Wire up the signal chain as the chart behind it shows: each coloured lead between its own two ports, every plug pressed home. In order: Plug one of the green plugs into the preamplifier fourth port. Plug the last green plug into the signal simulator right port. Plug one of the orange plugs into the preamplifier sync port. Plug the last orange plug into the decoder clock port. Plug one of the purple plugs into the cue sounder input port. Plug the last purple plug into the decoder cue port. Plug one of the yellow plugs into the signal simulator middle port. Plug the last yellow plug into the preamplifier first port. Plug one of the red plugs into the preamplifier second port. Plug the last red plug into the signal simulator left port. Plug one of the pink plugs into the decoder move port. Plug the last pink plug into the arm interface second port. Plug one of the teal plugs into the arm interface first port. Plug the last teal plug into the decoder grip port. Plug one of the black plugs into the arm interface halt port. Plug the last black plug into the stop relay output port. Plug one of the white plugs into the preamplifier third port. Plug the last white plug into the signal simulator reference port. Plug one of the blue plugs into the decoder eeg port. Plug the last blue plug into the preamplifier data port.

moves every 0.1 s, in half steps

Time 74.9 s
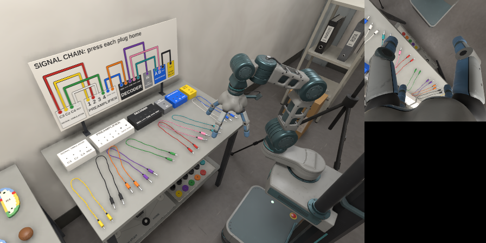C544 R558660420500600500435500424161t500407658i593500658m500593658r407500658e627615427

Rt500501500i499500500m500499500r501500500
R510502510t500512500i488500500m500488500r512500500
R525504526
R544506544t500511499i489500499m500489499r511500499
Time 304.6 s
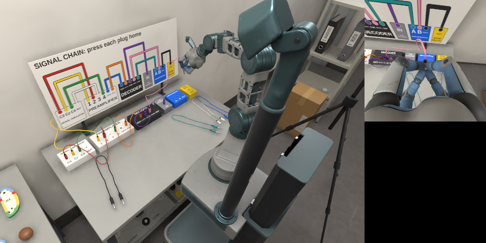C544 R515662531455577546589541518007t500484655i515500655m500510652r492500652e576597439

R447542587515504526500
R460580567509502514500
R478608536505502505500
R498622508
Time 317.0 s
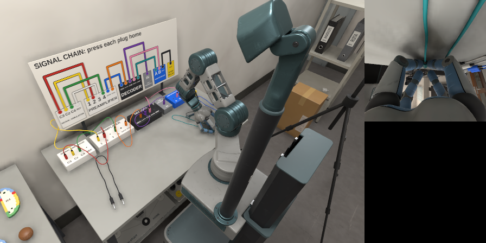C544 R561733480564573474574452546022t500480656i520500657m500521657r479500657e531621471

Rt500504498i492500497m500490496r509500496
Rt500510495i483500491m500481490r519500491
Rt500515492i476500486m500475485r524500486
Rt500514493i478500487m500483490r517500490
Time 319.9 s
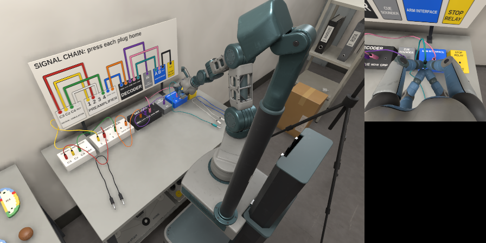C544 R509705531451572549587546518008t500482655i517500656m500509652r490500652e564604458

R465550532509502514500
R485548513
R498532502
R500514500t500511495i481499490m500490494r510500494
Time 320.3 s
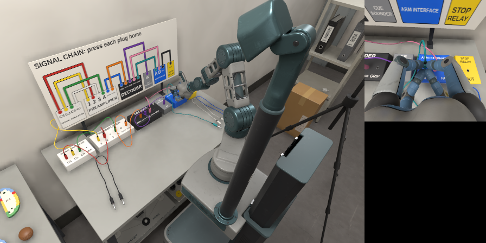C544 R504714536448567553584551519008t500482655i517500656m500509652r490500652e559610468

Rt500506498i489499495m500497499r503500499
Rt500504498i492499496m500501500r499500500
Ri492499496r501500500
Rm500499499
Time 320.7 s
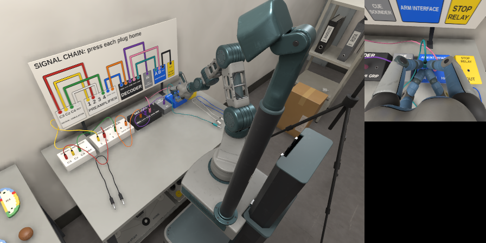C544 R504714536448567553584551519011t500481656i518500656m500511653r488500653e559611468

Rr502500499
R500506500t500509496i485500492m500492496r507500496
R500516500t500511495i483500491m500490495r510500494
R500520500i482500490m500490494r510500494
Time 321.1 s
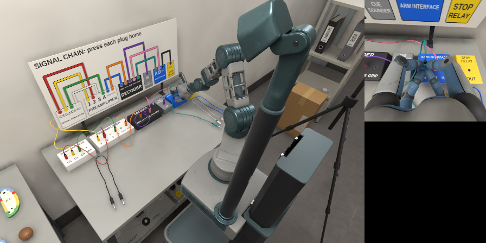C544 R504716536448567553584551519009t500481656i517500656m500510652r490500653e558611469

R500516500498500498500t500511495m500491495
R498512500496500497500
R498514500495500495500
R500518500495500495500t500512494i481500489m500489493r511500493
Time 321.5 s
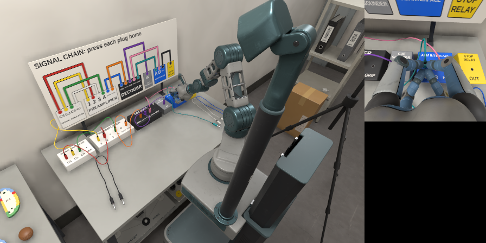C544 R504718536449569552585549519009t500482656i517500656m500509652r490500652e557612471

R500522498495500495500t500515492i476500486m500485491r515500490
R500520498495500495500t500518490i473500482m500481487r519500487
R503520496491500492500t500520488i469500479m500478484r522500484
R502524498490500490500t500522486i466500475m500475481r525500481
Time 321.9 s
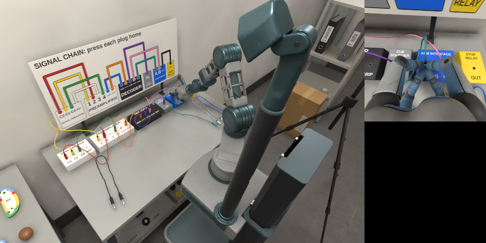C544 R504720536451571550586547517007t500483655i516500655m500508652r491500652e556613471

R502528498490500490500t500525485i463500472m500472478r528500478e493510505
R501526496489500492500t500524485
R503524495491500492500m500473478
R501524496
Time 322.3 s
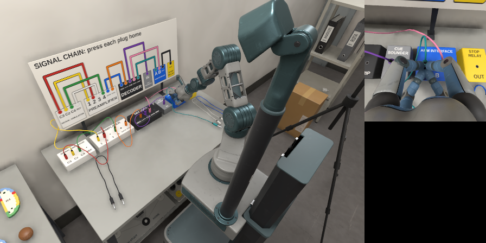C544 R504723536454576546588544515004t500484654i514500654m500508651r491500652e555614472

hold
hold
R500512498496500497500t500520488i468500477m500476481r525500481
R500502500498500498500t500509496i484500490m500491494r510500494
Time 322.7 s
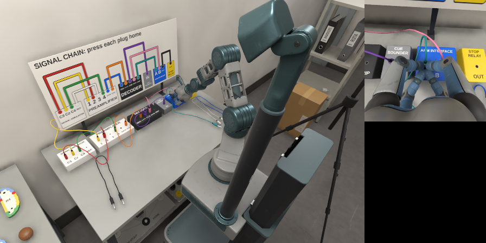C544 R504723536454576547588544515005t500484654i515500655m500508651r491500652e555614472

R500496500t500495501i503500500m500510503r491500503
R500494500t500490503i511500503m500517506r484500505
R501490496500500500500t500489503i513500503
R506486491t500491503i512500503m500511503r488500504
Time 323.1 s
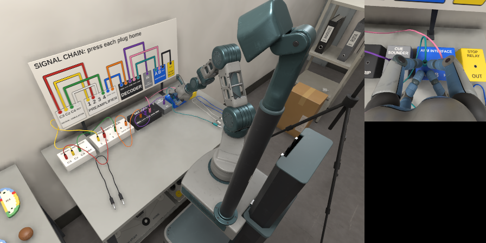C544 R504721536455576547589544515025t500476657i522500656m500520656r480500655e555613470

R519484479t500497501i506500501m500508502r491500503
R531478470498500498500t500501500i501500500m500504501r493500502
R546470456492498490500i498500500m500501501r499500501
R558466447484498480500m500499500r501500500
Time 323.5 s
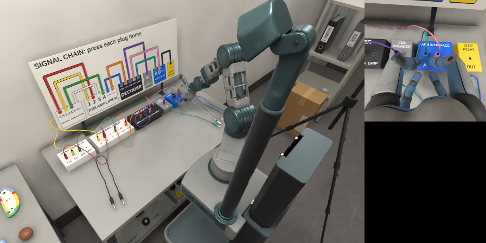C544 R511717529457578545590541515034t500474658i527500657m500527658r472500658e560608464

R569474445472498468500r502500500
R572488449464496458500t500505500i495500500m500495500r506500500
R568498457461496453500t500507497i490500495m500489495r512500495
R563502460459496453500t500503500i496500500m500496500r504500500
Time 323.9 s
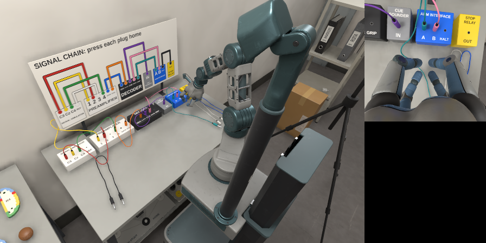C544 R526714518479595524598519510025t500478657i522500657m500522657r478500657e563602455

R561504464459496453500t500507497i489500495m500488495r512500494
R560506465459496451500t500499502i502500502m500503502r497500502
R560510467459496451500t500505498i493500497m500493497r508500497e454526544
R558512465461496451500t500497502i505500503m500506503r494500503e449536549
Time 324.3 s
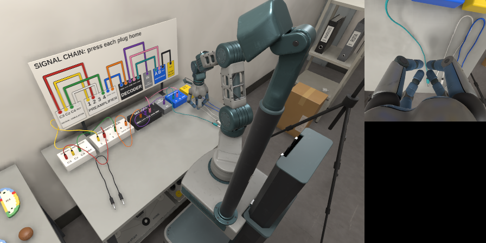C544 R540715510512599496599489512017t500481656i517500655m500517655r483500655e556605461

R563514464461496451500
R563516462461496451500
R566522458461496453500i503500501
R570526457466496458500t500499500
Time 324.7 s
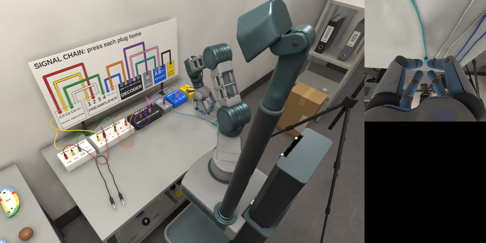C544 R554718501543585470590462522023t500479658i521500657m500521657r479500657e544615472

R561524462476496468500
R547520469486498481500
R528512481494498491500
R512506492
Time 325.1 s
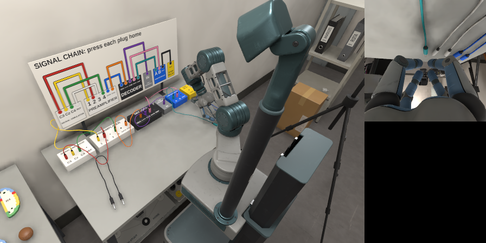C544 R565722494556574461583452529024t500478658i521500657m500521658r479500657e540621477

R502502498500500498500
hold
hold
R500516500
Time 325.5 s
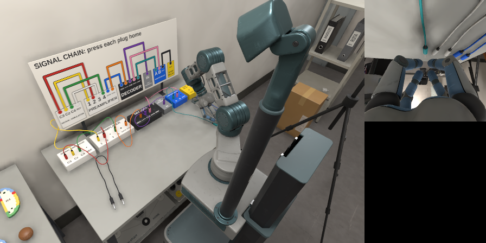C544 R565722494556573461583452529024t500478658i521500657m500521658r479500657e540621477

R500532500
R500542502
R500540500
R500534500
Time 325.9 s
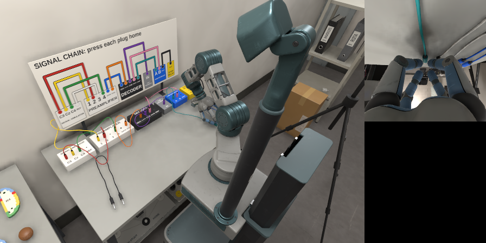C544 R565730494556573461583451529024t500478658i521500657m500521658r479500657e539626480

R500526500
R500514500
Rt500499500m500499499r501500499
Rt500504498i493500497m500491496r509500496
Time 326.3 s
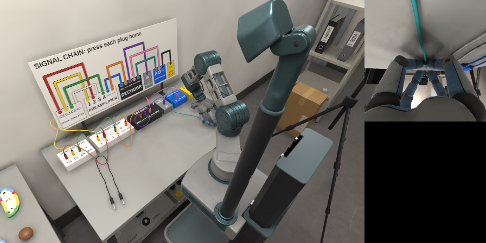C544 R565733494556573461583452529022t500480657i520500657m500521657r479500657e538627482

Rt500509496i485500493m500483492r517500492
Rt500514493i477500488m500477487r523500487
Rt500514493i477500487m500482489
Rt500512494i480500489m500488493r512500493
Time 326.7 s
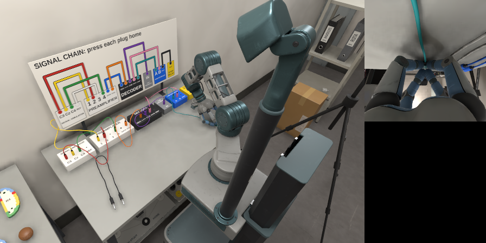C544 R565733494556573461583452529008t500482655i517500656m500509652r491500652e538628482

Rt500515492i477500486m500485490r515500490
Rt500523486i465500475m500473480r526500480
Rt500524485i463500473m500472478r528500478
Rt500524485m500472478
Ri464500473
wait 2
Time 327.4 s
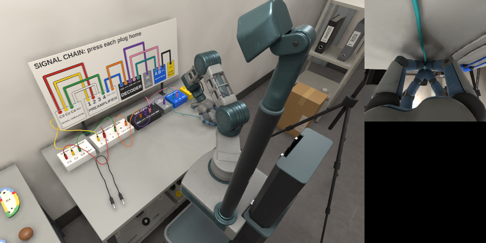C544 R565733494556573461583452529006t500483655i516500655m500508652r492500652e538628482

R494480501t500521488i468500477m500476482r524500482
R483454503504498501500t500519490i471500480m500479485r521500485
R460428504513492505500t500514493i477500486m500485490r514500491
R442414506522488511500t500508496i485500492m500493496r507500496
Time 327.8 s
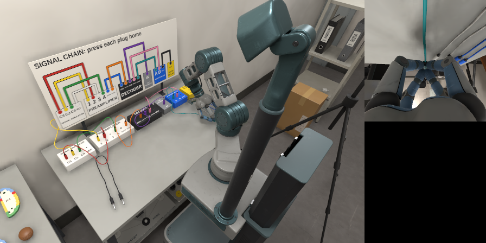C544 R559722495555577469583452529008t500482655i517500655m500509652r491500652e538621476

R427406507529484516500t500506498i490500495m500497499r503500499e521422408
R418404510534482521500t500508497i487500493m500494497r506500497
R414402509539482528500t500510495i484500491m500491495r509500495
R412402508540484535500t500512494i481500490m500489493r511500493
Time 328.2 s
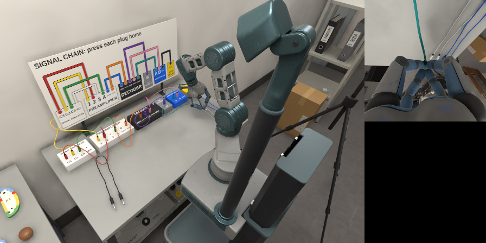C544 R541702498542591498587460528009t500482656i517500656m500510653r490500653e545605455

R414404509541486541500t500513493i479500488m500487492r513500492
R416406511539486547500t500515492i477500486m500485490r515500490
R418406512536488552500
R418406512533492558500t500514492
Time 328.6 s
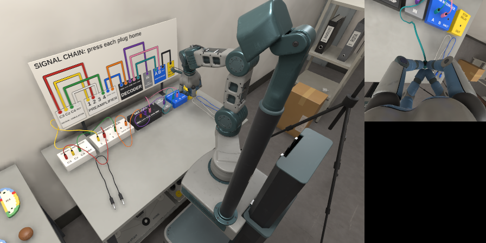C544 R523682501507596528595485528008t500482656i517500656m500509652r491500652e562598437

R418408514528494561500
R413412515522494562500e565502464
R404426521516494561500e538500485
R394444527512496560500
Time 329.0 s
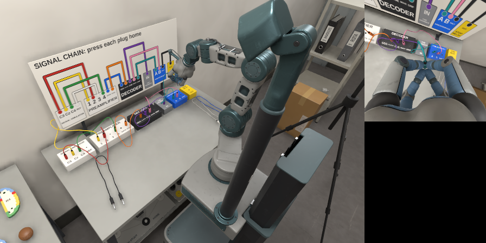C544 R502665505467585542592521532008t500482655i517500656m500509652r491500652e575598429

R383468533507496557500
R380492536504496550500
R389528534501498537500
R406564528501498525500
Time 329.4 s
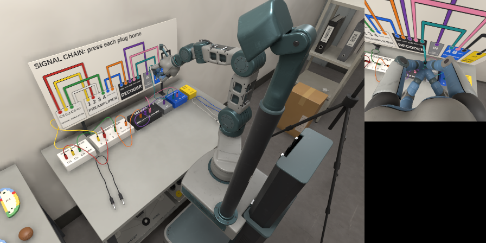C544 R478665512442570542581547534008t500482655i517500656m500509652r491500652e567598436

R444600515501500513500
R481624502
R506634493
R515636489
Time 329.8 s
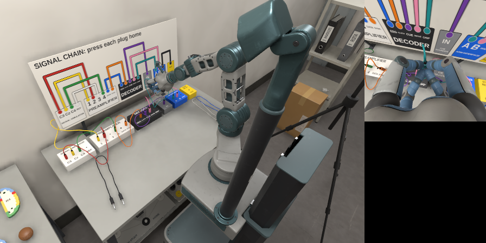C544 R473690512439567543580550534008t500482655i517500656m500509652r491500652e556600446

R519628486500500500500
R521614486e457534550
R517588489
R510562492
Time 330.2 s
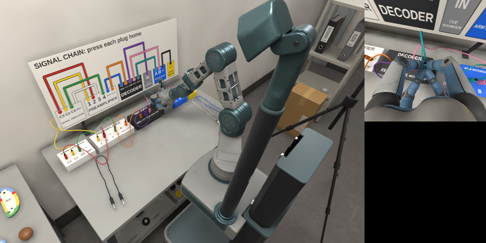C544 R476711509439567543579550534008t500482655i517500656m500509652r491500652e546606455

R503536496t500511495i481500489m500489493r510500494
R502516500t500506498i489500494m500497498r503500498
Rt500504499i492500496m500499500r500500499
Rt500505498r501500500
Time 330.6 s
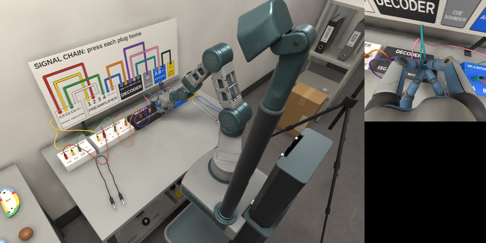C544 R477714509439567543580550534011t500481657i517500656m500511653r489500653e544608458

Rm500498499
Rr502500499
hold
R498506500t500509495i486500492m500492495r508500495
R498516498t500511494i483500491m500490494r510500494
R498520500t500512494i482500491m500489494r511500494
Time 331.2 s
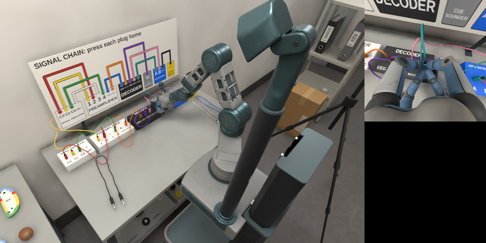C544 R476716509439567543580550534009t500482656i517500656m500510653r490500652e543609459

R500516500498500498500
R500512500
R500514500497500495500
R500518500495500495500t500513494i481500489m500488493r512500493
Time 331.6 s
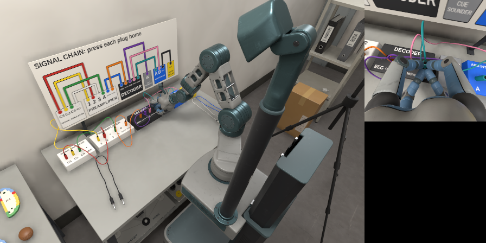C544 R476718509440568542580549534009t500482656i517500656m500510653r490500652e541610460

R500522498495500493500t500516492i476500486m500484490r516500490
R500520498495500493500t500518490i473500482m500480486r520500487
R502522498494500491500t500521488i469500479m500477483r523500484
R502526498492500488500t500523485i466500475m500474479r526500480
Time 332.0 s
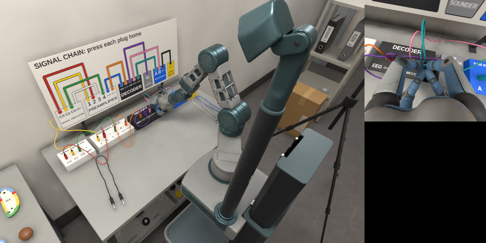C544 R476720509443571541582547533007t500483655i516500655m500509652r491500652e540610461

R503528496490500488500t500525484i463500472m500471476r529500477
R500524498492500490500
R502526498494500491500
R503524496
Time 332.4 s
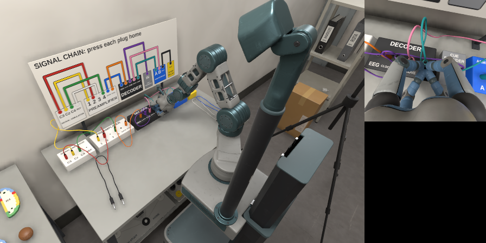C544 R477723509446575538584544531005t500484654i514500654m500508652r492500652e538611461

R503524496495500493500
hold
hold
R500512498496500497500i465500473m500472477r528500477
R500502500498500500500t500516491i474500483m500481486r519500487
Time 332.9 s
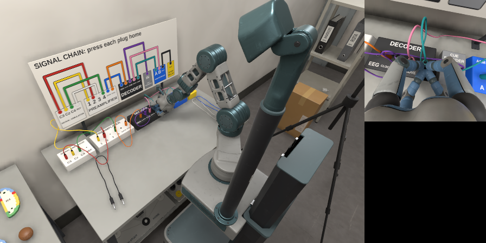C544 R477723509446575538584544531005t500484654i515500655m500508652r492500652e538611461

R500496500t500502499i494500496m500500499r500500499
R500492500500500498500t500492503i509500503m500515505r485500505
R503488496t500490503i511500503m500516505r483500506
R507484493t500489503i512500503m500515505r482500506
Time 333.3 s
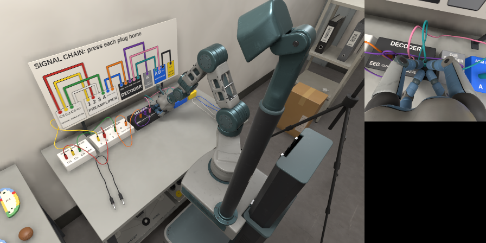C544 R477721508447576538584544531021t500478657i519500656m500519656r483500655e539610460

R522482482i510500502m500507502r485500504
R539476471500498500500t500499500i507500502r488500503
R549468449501484496500t500502500
R548464428504468489500i499500500r497500501e582474450
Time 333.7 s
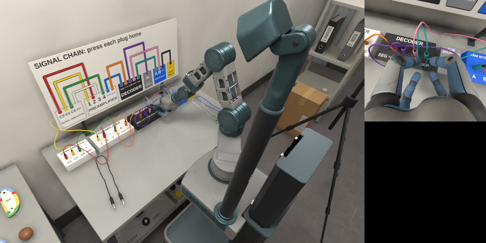C544 R484716502446576536583543535033t500474658i529500658m500526658r469500659e548605454

R520474404508448483500i496500499r504500499e571484451
R489486387510430482500t500504500i492500499m500496500r509500499e538490465
R465496382514416482500e510496480
R456500385516408483500t500502499i498500499m500498499r504500498
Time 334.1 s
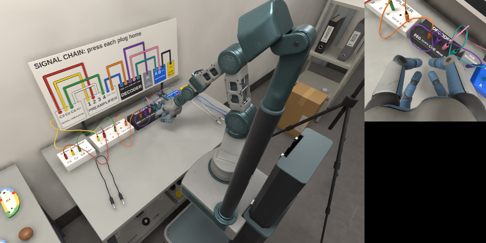C544 R483713480443581517563529572027t500477658i523500658m500523658r475500658e557602446

R459500391517406487500t500505498i493500497m500493497r508500497
R458502397516404491500t500501500i499500500m500499500r502500500
R459504404516402493500
R462500408517400497500t500498501r499500501
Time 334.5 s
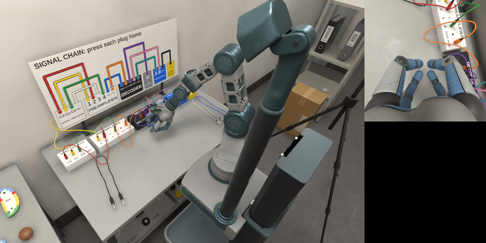C544 R475713457448585489503514599022t500480657i520500657m500520657r479500657e551603446

R464500409516400503500
R463502411513400505500
R463502415513400507500
R463502415512402511500
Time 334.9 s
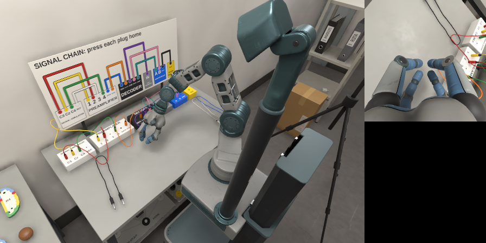C544 R468713438463586466435503576024t500479658i521500657m500521657r478500658e539606448

R465502413509402514500
R465502413509400516500e428532493
R463502413507400518500
R464502409504402519500
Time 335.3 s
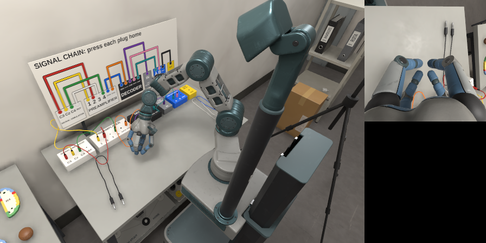C544 R461713419484586452401489514024t500478658i521500657m500521657r478500658e524612447

R460502406502402521500
R459502402499402522500
R458504395498402522500
R456510389496404522500
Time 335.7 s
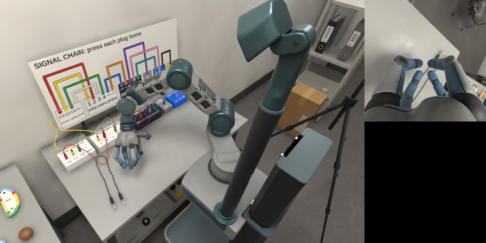C544 R453714398508586449420475446024t500478658i521500657m500521657r478500658e504620439

R456516387494412519500
R459520393492424517500
R467522413495448513500
R476520436496472507500e454534456
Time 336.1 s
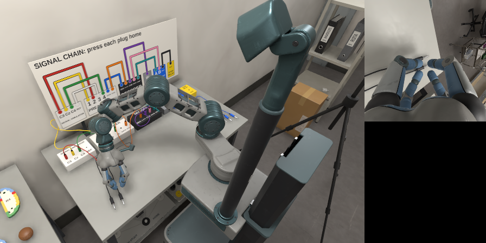C544 R445718377525586455464465414024t500478658i521500657m500521657r478500658e484630425

R489512465497488504500e478526479
R494504489e493512494
hold
R500500500
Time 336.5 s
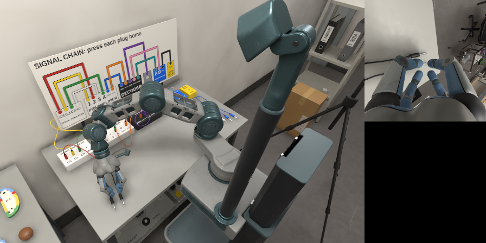C544 R443719372526586455469463412024t500478658i521500657m500521657r478500658e481633422

hold
hold
hold
R507520506493500494500
R514540511484500489500
